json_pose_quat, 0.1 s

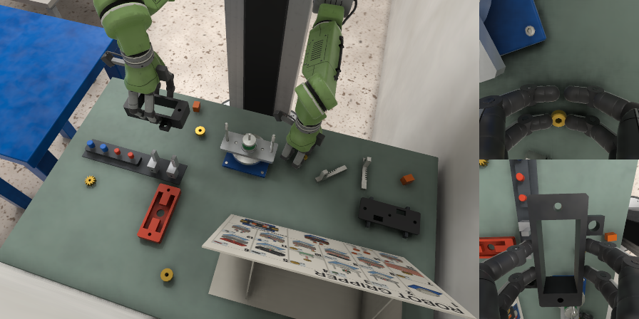R 425 -136 978, 0 0 -100, -100 -2 0, 53, tips 19 -34 146, 18 35 146, -18 35 146, -18 -34 146. L 351 215 797, 0 0 -100, -94 33 0, 4, tips 18 12 129, 18 -8 128, -18 -14 130, -18 15 130. Base. Camera 833 201 1603, -46 -15 -88, -30 95 -1
{"right": {"position": [0.425, -0.136, 0.978], "rotation": [0.001, -0.713, 0.701, 0.000], "gripper": 0.053, "thumb": [0.019, -0.034, 0.146], "index": [0.018, 0.035, 0.146], "middle": [-0.018, 0.035, 0.146], "ring": [-0.018, -0.034, 0.146]}, "left": {"position": [0.351, 0.215, 0.797], "rotation": [0.001, -0.578, 0.816, -0.001], "gripper": 0.004, "thumb": [0.018, 0.012, 0.129], "index": [0.018, -0.008, 0.128], "middle": [-0.018, -0.014, 0.130], "ring": [-0.018, 0.015, 0.130]}, "base": [0.000, 0.000, 0.000]}

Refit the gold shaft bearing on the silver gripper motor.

{"right": {"position": [0.425, -0.135, 0.979], "rotation": [0.001, -0.713, 0.701, -0.001], "gripper": 0.037, "thumb": [0.019, -0.021, 0.143], "index": [0.017, 0.015, 0.142], "middle": [-0.018, 0.013, 0.141], "ring": [-0.018, -0.014, 0.141]}, "left": {"position": [0.350, 0.215, 0.797], "rotation": [0.001, -0.578, 0.816, -0.002], "gripper": 0.000, "thumb": [0.018, 0.012, 0.128], "index": [0.018, -0.005, 0.127], "middle": [-0.018, -0.006, 0.127], "ring": [-0.018, 0.007, 0.127]}}
